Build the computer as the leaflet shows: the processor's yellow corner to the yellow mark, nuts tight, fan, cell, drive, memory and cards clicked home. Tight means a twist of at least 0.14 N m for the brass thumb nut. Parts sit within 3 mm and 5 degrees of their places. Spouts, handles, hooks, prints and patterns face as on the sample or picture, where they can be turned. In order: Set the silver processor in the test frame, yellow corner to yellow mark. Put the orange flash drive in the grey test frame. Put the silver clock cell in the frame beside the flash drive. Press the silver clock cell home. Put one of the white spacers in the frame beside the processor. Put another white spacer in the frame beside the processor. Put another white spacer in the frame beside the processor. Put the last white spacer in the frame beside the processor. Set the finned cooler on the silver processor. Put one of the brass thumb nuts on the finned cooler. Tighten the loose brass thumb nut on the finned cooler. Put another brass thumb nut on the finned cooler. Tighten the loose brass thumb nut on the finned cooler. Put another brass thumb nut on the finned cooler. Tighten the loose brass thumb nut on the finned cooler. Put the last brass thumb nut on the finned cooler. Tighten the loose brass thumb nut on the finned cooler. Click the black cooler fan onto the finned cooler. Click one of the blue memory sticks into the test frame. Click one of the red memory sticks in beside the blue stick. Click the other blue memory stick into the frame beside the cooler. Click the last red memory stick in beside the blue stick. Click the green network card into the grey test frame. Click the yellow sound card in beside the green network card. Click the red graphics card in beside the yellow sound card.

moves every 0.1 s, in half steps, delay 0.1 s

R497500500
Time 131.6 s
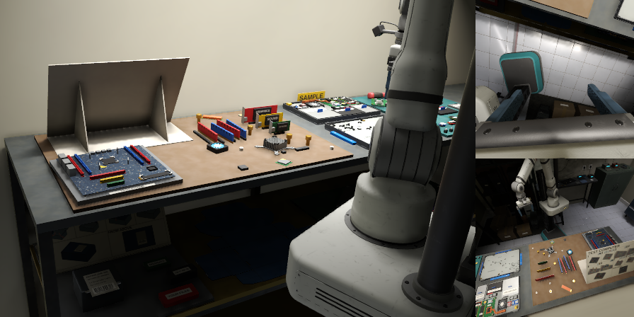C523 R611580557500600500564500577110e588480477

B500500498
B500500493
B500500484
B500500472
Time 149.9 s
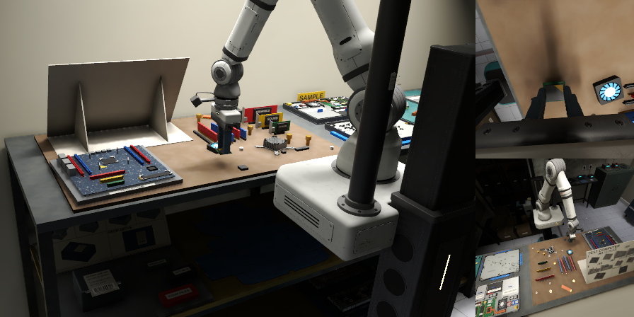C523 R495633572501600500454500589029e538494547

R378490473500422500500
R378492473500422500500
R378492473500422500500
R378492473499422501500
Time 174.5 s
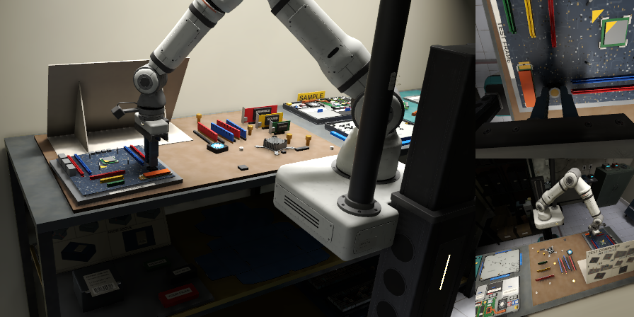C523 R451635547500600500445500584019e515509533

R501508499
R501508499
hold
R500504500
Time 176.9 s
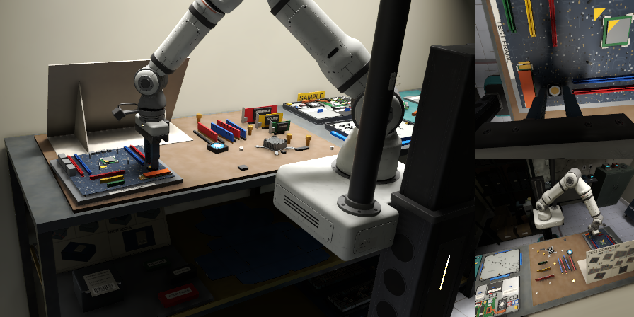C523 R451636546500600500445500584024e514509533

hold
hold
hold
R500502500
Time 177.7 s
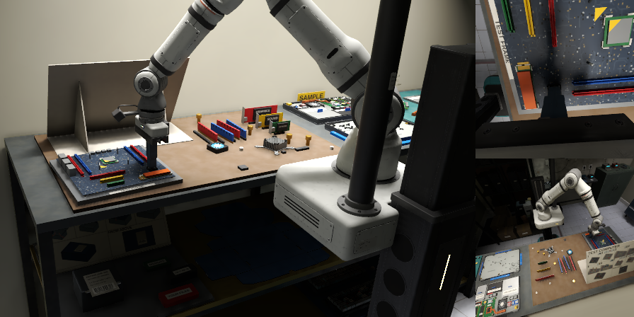C523 R451637546500600500445500584000e514510534

R500532500
R500536500
R500540500
hold
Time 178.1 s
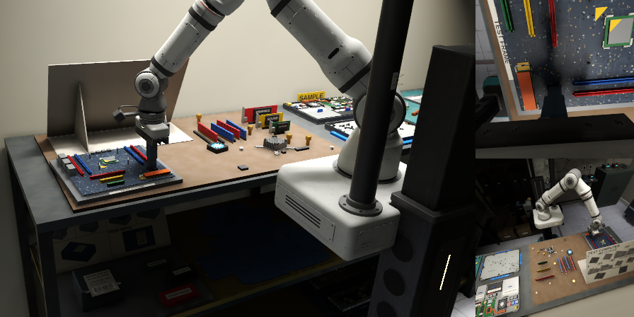C523 R451637546499600500445499584000e513510534

hold
R500534500
R500528500
R500512500
R500496500
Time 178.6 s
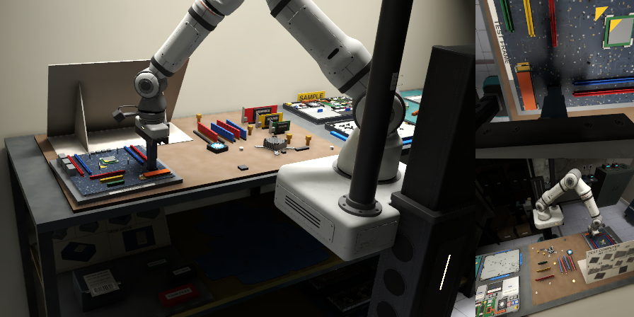C523 R451637546500600500445499584000e513510534

R500478500
R500464500
R500468500
R500480500
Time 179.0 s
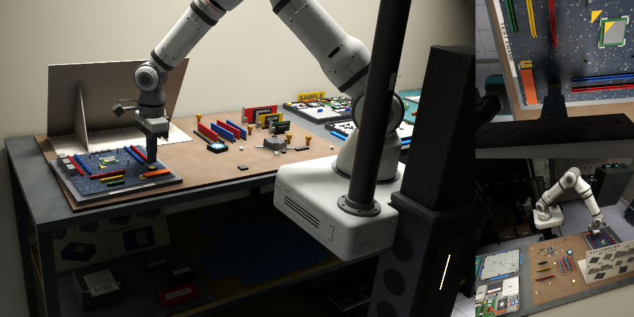C523 R451632546500600500445500584000e516508533

hold
hold
hold
R500488500
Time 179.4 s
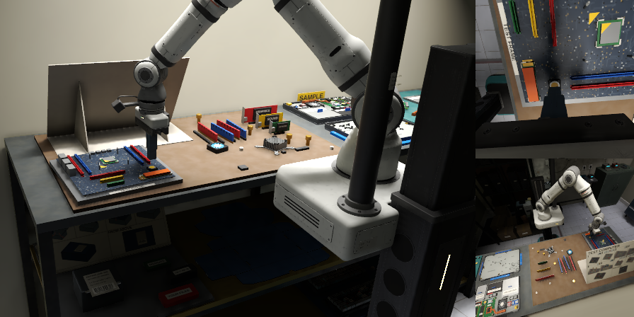C523 R451631546500600500445500584000e517507533

R501476501
R507468507
R517470514500502500523
R534484531
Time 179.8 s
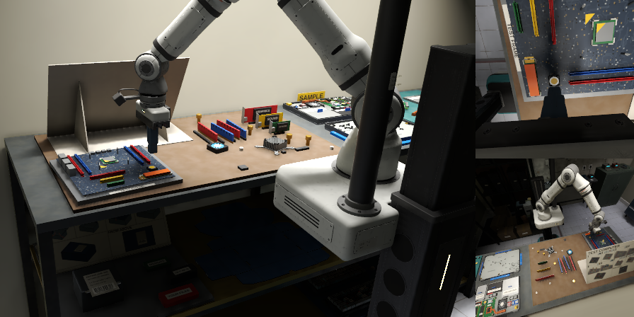C523 R452626547500600500445500584000e519504533

R553498549
R570508566
R581510574
R588510578500502500500
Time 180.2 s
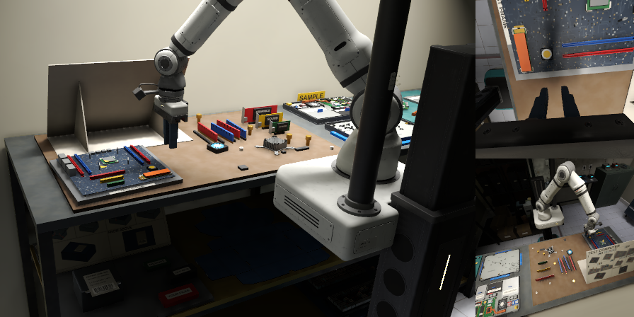C523 R464626559500600500446500584023e526500537

R589510581
R589510581
R587510580501502499500
R587510580
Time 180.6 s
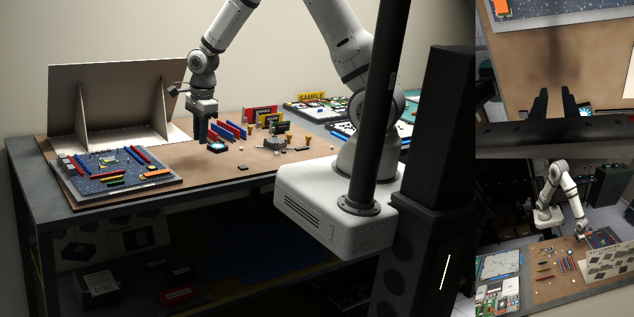C523 R484628576499600500447500585023e534496546

R587510580
R586510578501502499500
R581510574
R567510563
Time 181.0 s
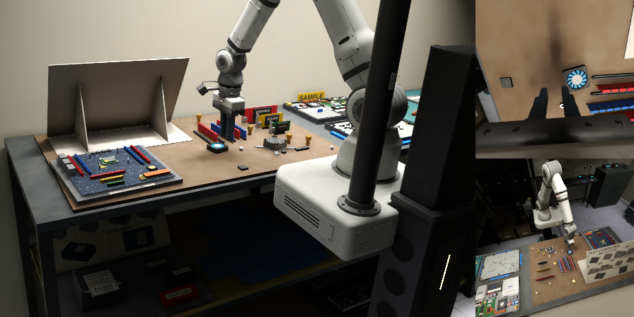C523 R502630593500600500448500585023e543495555

R551514548
R531520528
R514526514500502500500
R504522504
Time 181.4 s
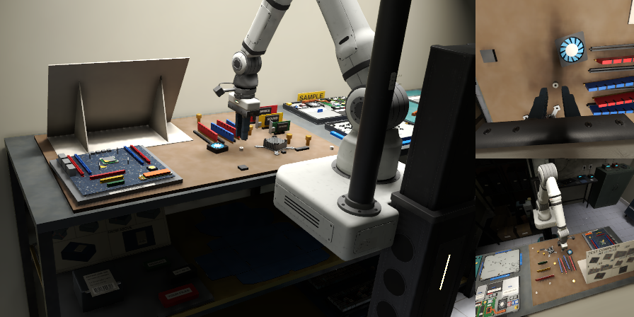C523 R512633602500600500448500585023e547496562

R501516501
R500508500
hold
hold
